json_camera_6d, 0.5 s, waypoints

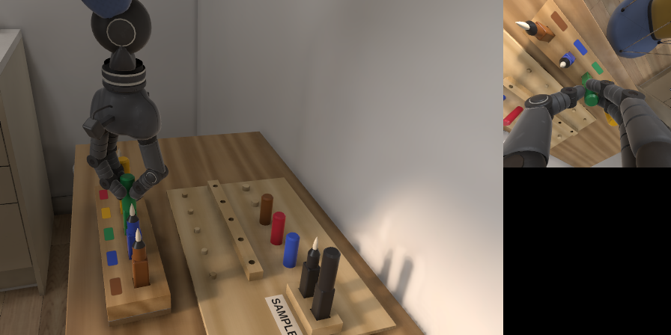R -202 31 718, -11 84 53, -91 -31 29, 6, tips 0 -14 175, 15 7 174, -15 22 179. Camera 517, 6 -88 -47
{"arm": {"position": [-0.202, 0.031, 0.718], "rotation": [-0.410, 0.450, -0.794, -0.905, -0.307, 0.293], "gripper": 0.006, "thumb": [0.000, -0.014, 0.175], "index": [0.015, 0.007, 0.174], "middle": [-0.015, 0.022, 0.179]}}

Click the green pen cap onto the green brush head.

{"arm": {"position": [-0.202, 0.033, 0.719], "rotation": [-0.409, 0.448, -0.795, -0.905, -0.307, 0.293], "gripper": 0.032, "thumb": [0.000, -0.028, 0.176], "index": [0.015, 0.028, 0.177], "middle": [-0.015, 0.032, 0.178]}}
